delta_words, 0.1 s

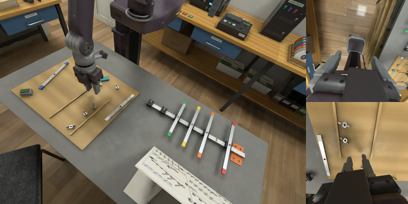R -182 527 407, 1 100 -2, -93 2 36, 31. L 347 271 757, 0 100 0, -55 0 -83, 94. Base. Camera 593, 13 81 57, 99 -16 0

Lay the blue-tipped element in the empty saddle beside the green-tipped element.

R left 54 away 17 tipaway 1 ccw 2 tipleft 1 L right 0 B500500500
